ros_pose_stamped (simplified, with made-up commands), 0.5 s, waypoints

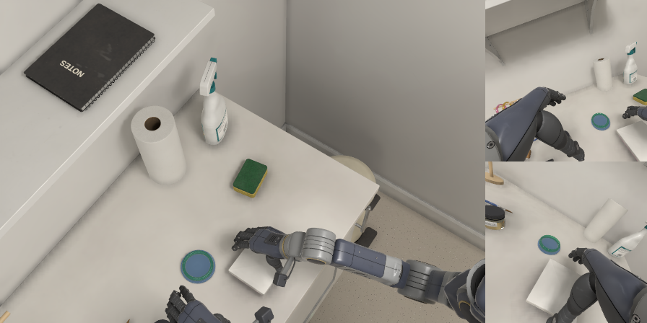R 557 -98 70, 9 18 -98, 100 0 9, 96, tips 16 -22 117, 21 116 118, 4 116 120, -13 117 116, -28 113 96. L 548 101 259, 32 -35 -88, -95 -7 -32, 96, tips 15 12 123, 21 -106 124, 4 -106 125, -13 -107 122, -28 -104 102. Camera 211 310 1523, 33 -37 -87, -81 -59 -5
right_pose: {position: {x: 0.5573, y: -0.0985, z: 0.0695}, orientation: {x: -0.700, y: -0.707, z: -0.094, w: 0.031}}
right_gripper: {position: 0.0960}
right_thumb: {thumb_x: 0.0157, thumb_y: -0.0220, thumb_z: 0.1174}
right_index: {index_x: 0.0213, index_y: 0.1158, index_z: 0.1182}
right_middle: {middle_x: 0.0041, middle_y: 0.1159, middle_z: 0.1197}
right_ring: {ring_x: -0.0129, ring_y: 0.1167, ring_z: 0.1163}
right_little: {little_x: -0.0279, little_y: 0.1129, little_z: 0.0961}
left_pose: {position: {x: 0.5480, y: 0.1010, z: 0.2593}, orientation: {x: 0.689, y: -0.683, z: 0.243, w: 0.010}}
left_gripper: {position: 0.0960}
left_thumb: {thumb_x: 0.0150, thumb_y: 0.0120, thumb_z: 0.1231}
left_index: {index_x: 0.0211, index_y: -0.1056, index_z: 0.1242}
left_middle: {middle_x: 0.0040, middle_y: -0.1062, middle_z: 0.1253}
left_ring: {ring_x: -0.0126, ring_y: -0.1069, ring_z: 0.1215}
left_little: {little_x: -0.0282, little_y: -0.1044, little_z: 0.1022}

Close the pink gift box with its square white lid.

right_pose: {position: {x: 0.5167, y: -0.1079, z: 0.1466}, orientation: {x: -0.695, y: -0.696, z: -0.162, w: -0.083}}
right_thumb: {thumb_x: 0.0156, thumb_y: -0.0228, thumb_z: 0.1170}
right_index: {index_x: 0.0215, index_y: 0.1162, index_z: 0.1179}
right_middle: {middle_x: 0.0041, middle_y: 0.1159, middle_z: 0.1196}
right_ring: {ring_x: -0.0128, ring_y: 0.1167, ring_z: 0.1162}
right_little: {little_x: -0.0278, little_y: 0.1123, little_z: 0.0969}
left_pose: {position: {x: 0.5475, y: 0.1009, z: 0.2595}, orientation: {x: 0.689, y: -0.683, z: 0.244, w: 0.010}}
